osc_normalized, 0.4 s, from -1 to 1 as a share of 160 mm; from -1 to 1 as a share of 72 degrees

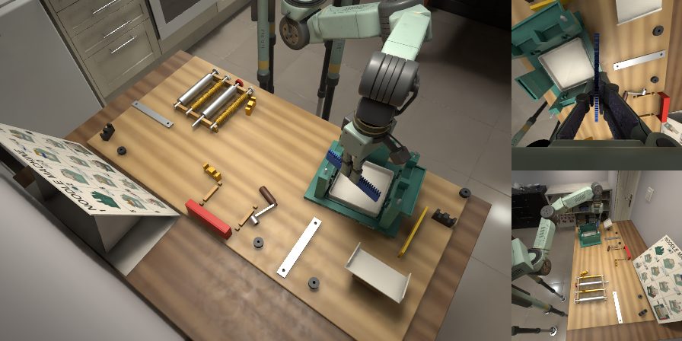R 786 126 197, 1 0 -100, 71 -71 1, 5. Base. Camera 1196 -11 795, -54 -9 -83, -12 99 -3

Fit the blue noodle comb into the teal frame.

[-0.133, 0.211, -0.191, -0.001, 0.001, 0.274, 1.00, 0.000, 0.000, 0.000]
